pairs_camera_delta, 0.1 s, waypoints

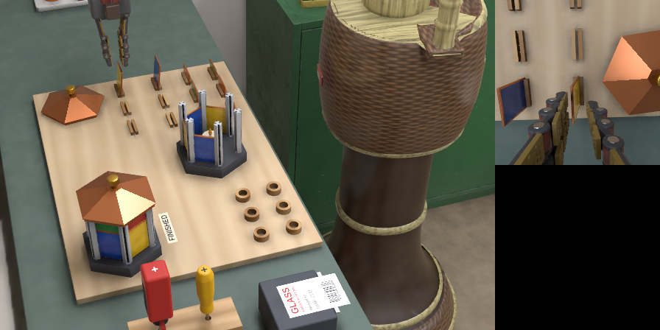R -320 -264 1998, 0 76 65, -95 21 -24, 22. Base. Camera 2111, 0 -76 -65

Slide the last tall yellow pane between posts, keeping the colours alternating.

position x=-1 y=+1 z=+1 rotation rx=+0.3 ry=+0.0 rz=+0.3 | base forward=+0 left=+0 turn_left=+0.0
